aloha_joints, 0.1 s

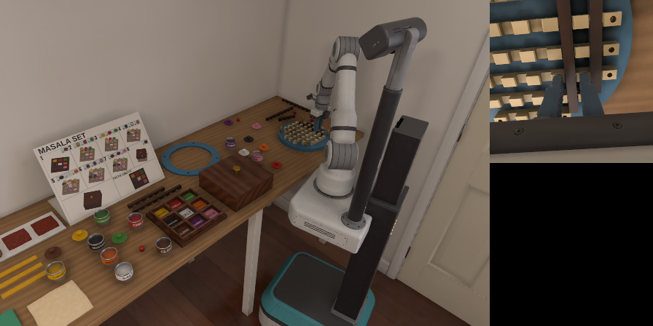R joints 59 30 113 0 37 -44, 311 -417 910, 0 0 -100, -26 -97 0, 19. Torso joints 509. Base. Camera -232 1211 1859, 42 -70 -58, -84 -54 5
[1.029, 0.525, 1.972, -0.003, 0.640, -0.765, 0.17, 0.509, 0.000, 0.000, 0.000]

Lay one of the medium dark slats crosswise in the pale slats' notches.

[1.029, 0.512, 1.971, -0.003, 0.655, -0.765, 0.24, 0.509, 0.000, 0.000, 0.000]
